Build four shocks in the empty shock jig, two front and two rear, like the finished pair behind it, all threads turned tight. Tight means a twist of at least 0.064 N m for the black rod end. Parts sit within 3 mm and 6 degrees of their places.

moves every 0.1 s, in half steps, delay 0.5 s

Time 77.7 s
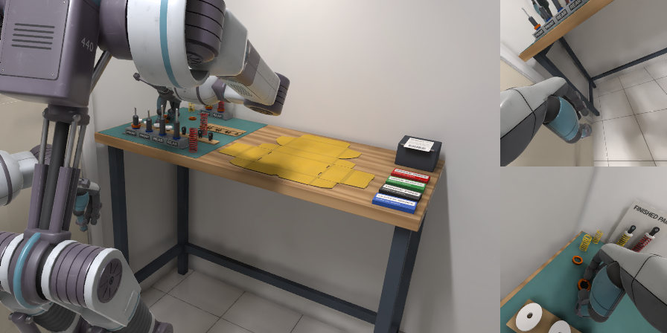C521 R427618665483598510540497592012t524534632i526579634m508555590e517562563 L391659533500600500481500402020t522462653i530422654m506422654e308594423

R500476500m500501497
R499462498i500496499
R499454481e513478505
R495450452
R492448428
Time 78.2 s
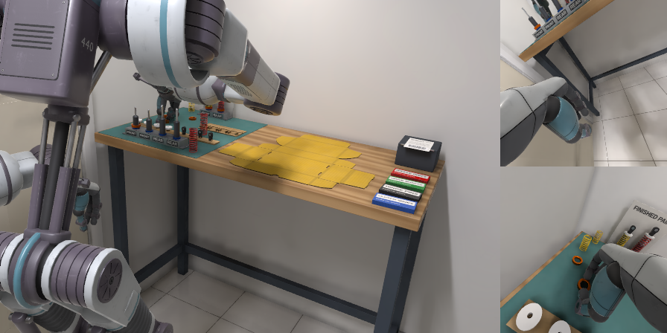C521 R427618665483598510540497592012t524535633i526579635m508555584e517562563 L391659533500600500481500402020t522462653i530422654m506422654e308594423

R491448415e530490490
R492448412497498499500e529486492
R490448413e526488494
R490452413e521490493
R490450413e517490495
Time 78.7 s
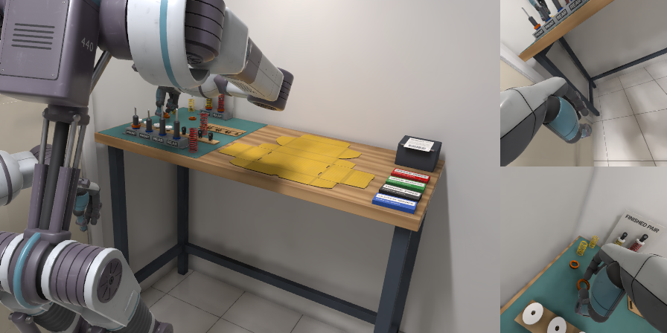C521 R427608660484598511540497592012t524535633i526579635m508556581e520559564 L391659533500600500481500402020t522462653i530422654m506422654e308594423

R490448413e514488497
R489452411e508490499
R491468421e506496498
R493500440e504510494
R495520461e503516492
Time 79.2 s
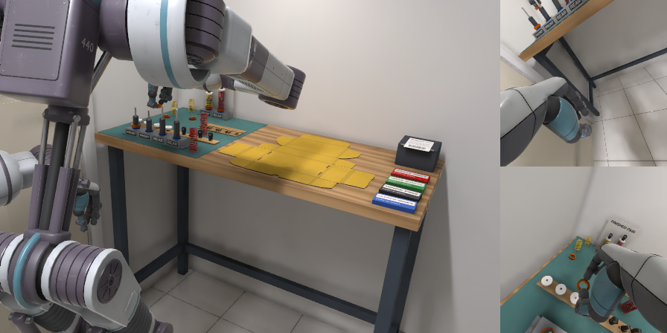C521 R424595638484598510539497592012t524535633i526579635m508556581e528557561 L391659533500600500481500402020t522462653i530422654m506422654e308595423

R497520477e502512495
R497510488
hold
R499500498500498500500
hold
